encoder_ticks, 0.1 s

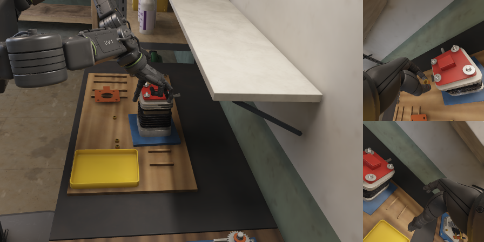R joints 119 51 -118 117 68 -63 74, 529 -185 249, 0 0 -100, 100 -1 0, 81, tips 12 -10 103, 20 89 104, 5 90 106, -8 34 56, -18 33 50. L joints 121 16 -125 108 75 -69 113, 527 48 218, 0 0 -100, -94 -33 0, 4, tips 13 -27 104, 14 -49 105, 6 -38 53, -9 -35 47, -18 -35 43. Torso joints 779. Base. Camera 370 -1063 751, 24 81 -54, 97 -22 10
3402,2624,709,3385,2818,1327,2889,81,12,-10,103,20,89,104,5,90,106,-8,34,56,-18,33,50,3430,2230,628,3273,2898,1263,3330,4,13,-27,104,14,-49,105,6,-38,53,-9,-35,47,-18,-35,43,779,0,0,2048

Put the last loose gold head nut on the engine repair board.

3403,2625,710,3384,2819,1327,2887,81,12,-10,104,20,89,105,5,90,105,-8,34,56,-18,33,50,3477,2322,604,3396,2844,1323,3267,0,16,-39,101,15,-38,102,6,-38,53,-9,-35,47,-18,-34,44,778,0,0,2048
